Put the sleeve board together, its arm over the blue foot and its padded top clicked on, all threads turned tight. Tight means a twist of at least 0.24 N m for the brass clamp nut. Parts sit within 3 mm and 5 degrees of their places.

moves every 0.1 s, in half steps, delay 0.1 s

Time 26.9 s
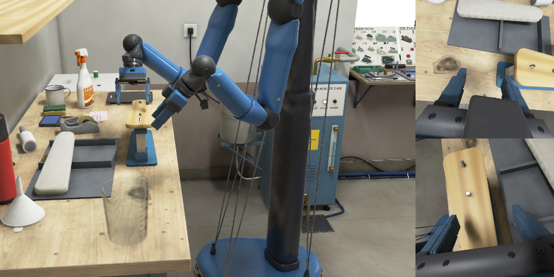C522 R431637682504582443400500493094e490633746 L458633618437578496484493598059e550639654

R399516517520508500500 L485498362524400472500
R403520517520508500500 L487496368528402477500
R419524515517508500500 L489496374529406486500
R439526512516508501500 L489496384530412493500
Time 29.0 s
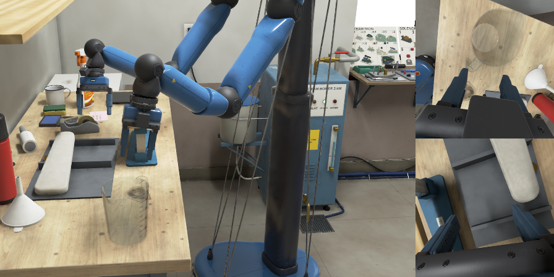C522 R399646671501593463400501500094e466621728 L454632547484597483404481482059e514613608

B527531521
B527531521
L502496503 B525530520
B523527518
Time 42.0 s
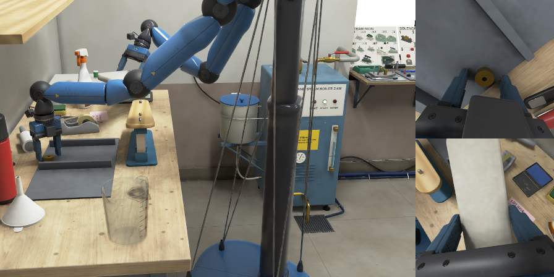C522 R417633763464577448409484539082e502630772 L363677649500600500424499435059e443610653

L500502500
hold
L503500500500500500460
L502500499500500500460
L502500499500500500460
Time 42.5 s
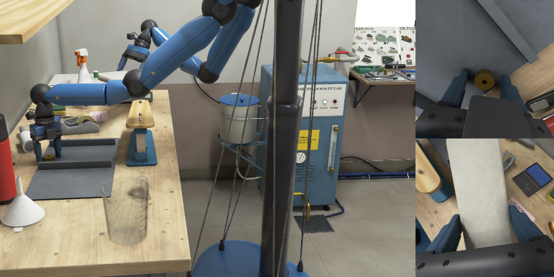C522 R417633763464577448409484539082e502630772 L363679649500600500424499435059e442610653

hold
L500498500500500500460
L500498500500500500466
hold
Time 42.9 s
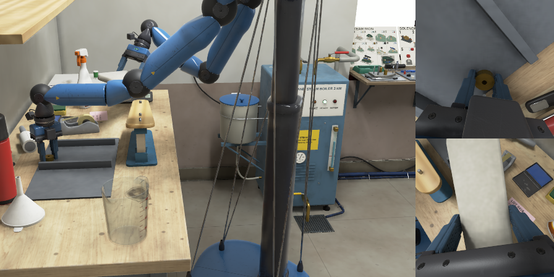C522 R417633763464577448409484539082e502630772 L363679649500600500424499435033e442610653

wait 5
L501474502
L504450505
L521436525502498503500
L540428550505494506500
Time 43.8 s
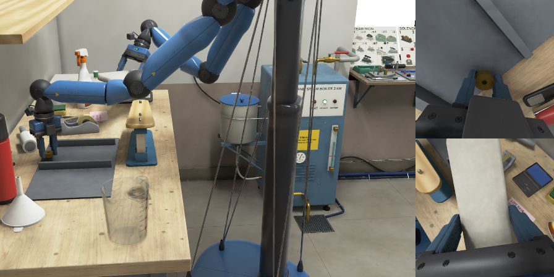C522 R417633763464577448409484539082e502630772 L363674650499600500424499435033e443611653

L550424575506492511500
L548422589507492512500
L537420597508492514500
L522420601508490514500
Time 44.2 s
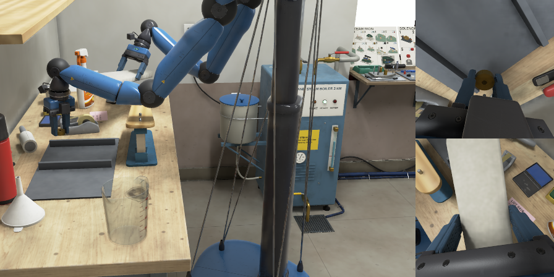C522 R417633763464577448409484539082e502630772 L372657665491600503427496431033e454621658

L505424601506490515500
L491428596506492515500
L481436586507494512500
L479446573504494509500
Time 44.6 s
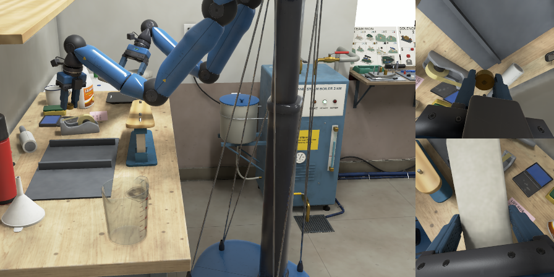C522 R417633763464577448409484539082e502630772 L374640686479597507433491426033e455621667

L482460553502496506500
L486472535502498503500
L489482523502498503500
L494490512
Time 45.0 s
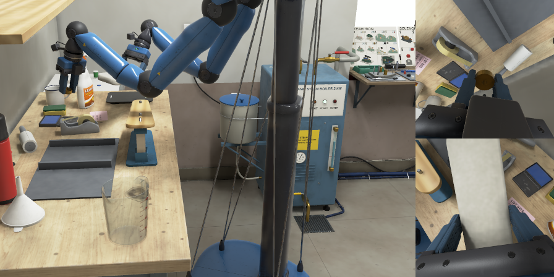C522 R417633763464577448409484539082e502630772 L369631700474596508436489424033e450615674

L496494505
L501496502501500502500
hold
hold
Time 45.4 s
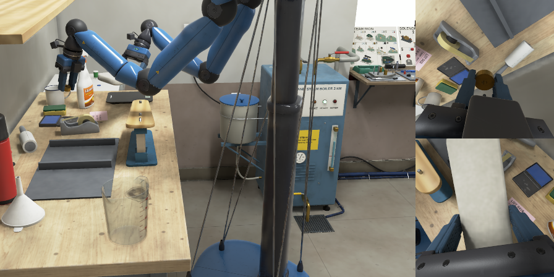C522 R417633763464577448409484539082e502630772 L369630701472596509437489423033e450615675

L500498500
B493500506
B482500516
B470500526
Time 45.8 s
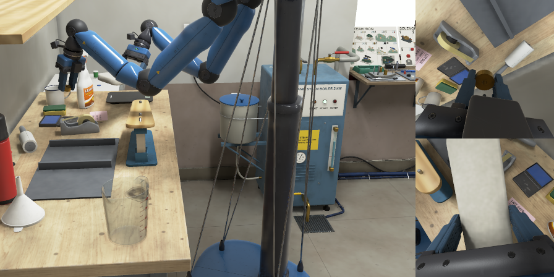C522 R417634762465577447409484538082e503630771 L369630700472596508437489423033e451615674

B459500535
B450500543
B443499549
B440499553
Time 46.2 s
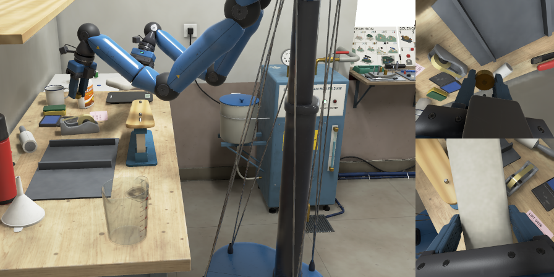C522 R430633740471577443405484526082e516630759 L391630672472596505447489416033e479615655

B438498555
B439498554
B442499551
B449499545
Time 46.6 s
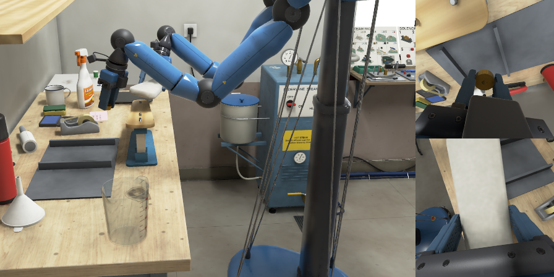C522 R452633714481577440402484510082e533630747 L424630641471596501462489408033e514615638

B457499538
B467500530
L492504503499500498500 B479501519
L491504502 B491500508
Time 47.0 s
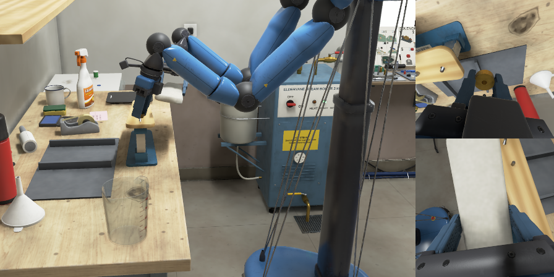C522 R468633701487577438401483500082e542630742 L448629625470595498472489405033e532615632

hold
hold
hold
hold
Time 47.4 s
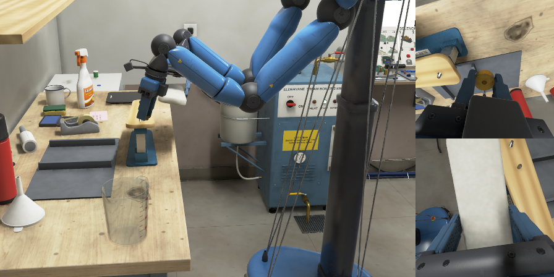C522 R469634699488577438401484499082e544630741 L450630623471596497473489404033e535615632

hold
hold
hold
hold
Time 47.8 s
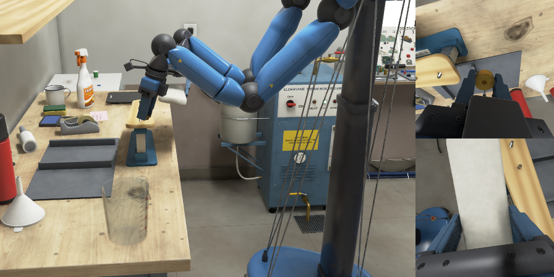C522 R470633699488577438401484499082e544630741 L450630623471596497473489404033e535615632

hold
R512500499 L497510532502500489500
R526498498 L493518562503500478500
R527498500498502501500 L494518566501500477500
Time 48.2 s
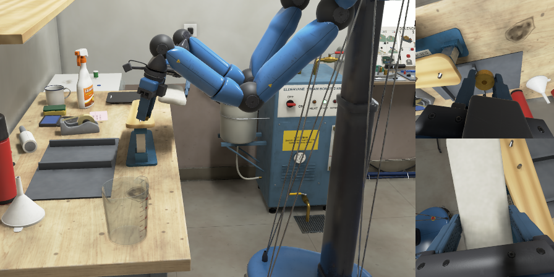C522 R470634699488577438401484499082e544631741 L449631626475597498472490404033e534614633

R523500501 L495514558500502480500
R519500499499500498500 L493514555503502480500
R516500498 L492516553503500480500
R509498498 L495512541502500486500
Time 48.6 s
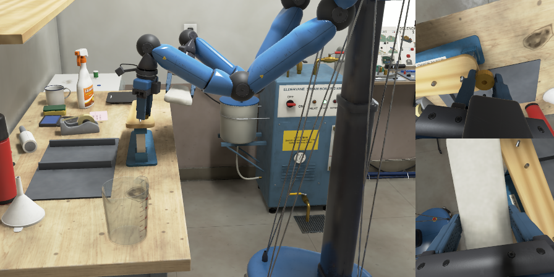C522 R475634699487577437401484500082e549632742 L448635639492600499470496405033e527607639

R504498499 L497506527501500492500
hold
L502498503502500499500
hold
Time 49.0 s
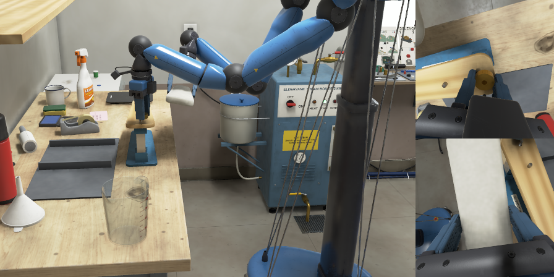C522 R476634699488577437401484500082e550633742 L447637646500600500470500404033e523602642

hold
R500498500 L492498509
L486500518
L489500518
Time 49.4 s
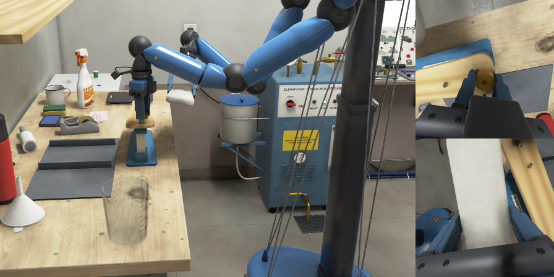C522 R476634699488577437401484500082e550633742 L446637647500600500470500404033e522600643

L493500515
L496504511
L496510508
L498514504
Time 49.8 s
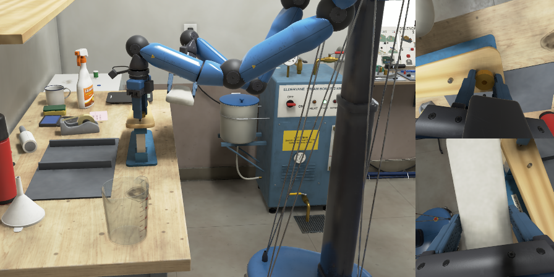C522 R476634699488577437401484500082e550633742 L444638650500600500470500404033e521599644

L500516500
hold
hold
L501500502
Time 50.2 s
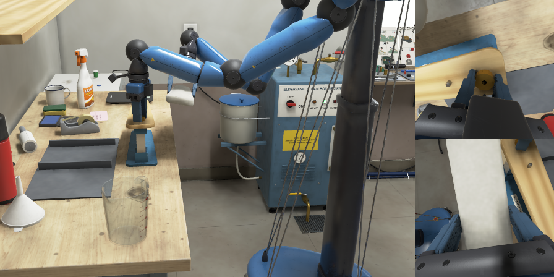C522 R476634699488577437401484500082e550633742 L444641650500600500470500404033e522599644

hold
L501500502500508500500
L501500502500550500500
L500502500502594499500
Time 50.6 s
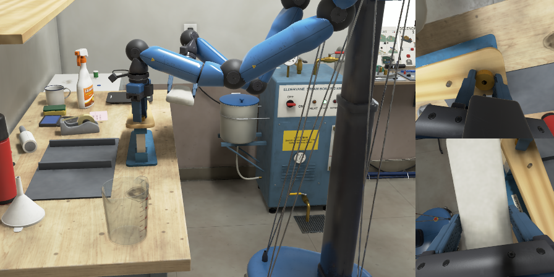C522 R476634699488577437401484500082e550633742 L444641650500600499468499405033e522599644

L500502500502612499500
L500502500501616502500
L500502500501616502500
L500502500500616500500
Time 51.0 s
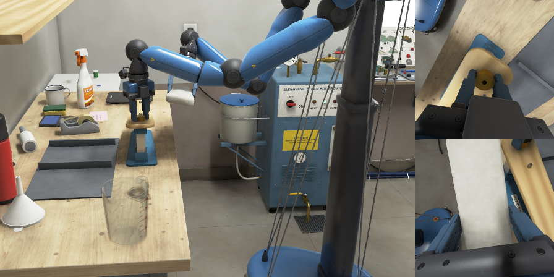C522 R476634699488577437401484500082e550633742 L444641650500600500410500456033e522599644

L500500500500616500500
L500500500501616502500
L500500500501616502500
L500500500501616502500
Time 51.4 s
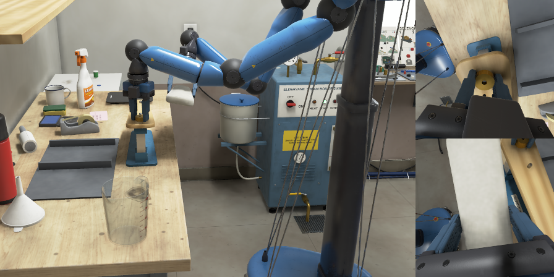C522 R476634699488577437401484500082e550633742 L444641650501600500409501542032e521599644

L500500500501616502500
L498500501501618502500
L498500501501618502500
L498500501502616503500
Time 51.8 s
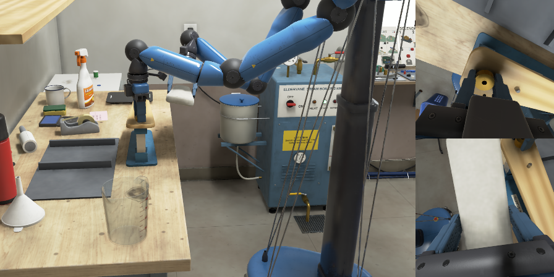C522 R476634699488577437401484500082e550633742 L444641650501600499476501597032e521599644

L500500500503616500500
L501500502503616500500
L501500502503616500500
L501500502502616499500
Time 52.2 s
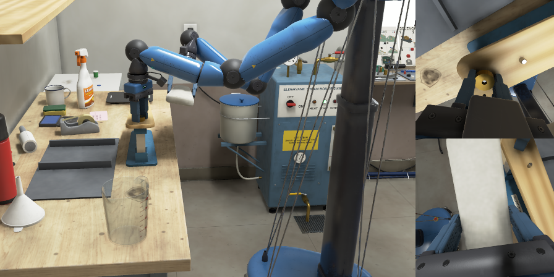C522 R476634699488577437401484500082e550633742 L443641650500600499561500579032e522599644

L501500502500616500500
L501500502500616500500
L500500500500616500500
L500500500501616502500
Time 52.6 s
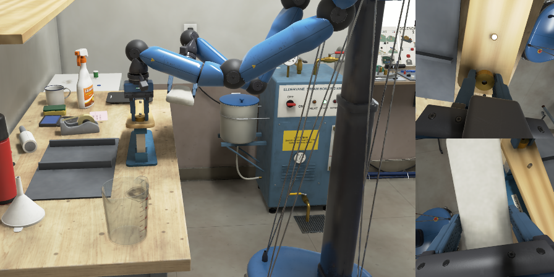C522 R476634699488577437401484500082e550633742 L444642650500600500600500503032e521599644

L500500500501616502500
L500498500501616502500
L500498500501616502500
L498500501501610502512
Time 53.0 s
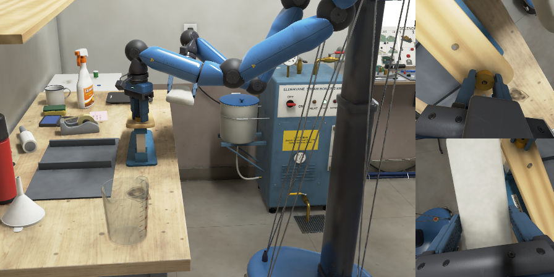C522 R476634699488577437401484500082e550633742 L444642650501600499556499417032e521599644

L498500501502578503500
L500500500502542503500
hold
L501500502501504502500
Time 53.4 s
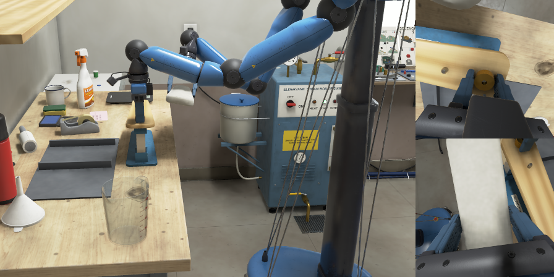C522 R476634699488577437401484500082e550633742 L444642650500600499509499400044e522599644

L501498502
hold
hold
hold
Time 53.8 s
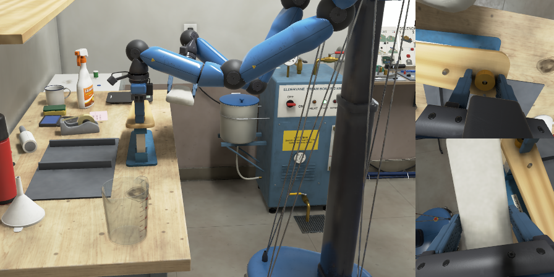C522 R476634699488577437401484500082e550633742 L444642650500600500509500400044e522600644

hold
L500500500500450500500
L500500500500400500500
L500498500500384500500
L502498499500384500500
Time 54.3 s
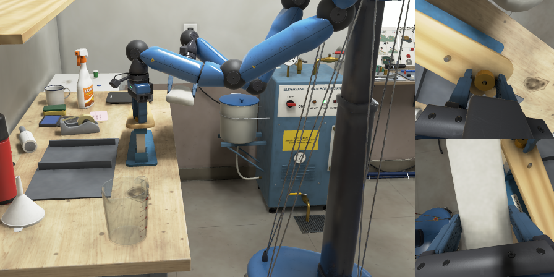C522 R476634699488577437401484500082e550633742 L443642650500600500563500423044e522599644

L502498499500382500500
L500500500500382500500
L500500500500384500500
L502498499500384500500
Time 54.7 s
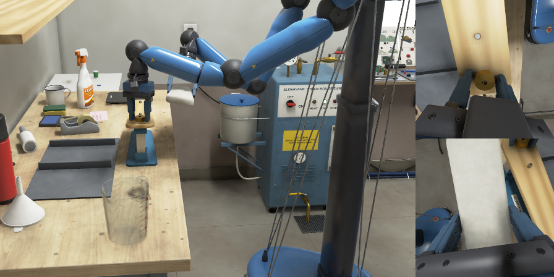C522 R476634699488577437401484500082e550633742 L443642650500600500600500490044e522599644

L502498499500382500500
L500500500500382500500
L501500502500384500500
L503498500500384500500
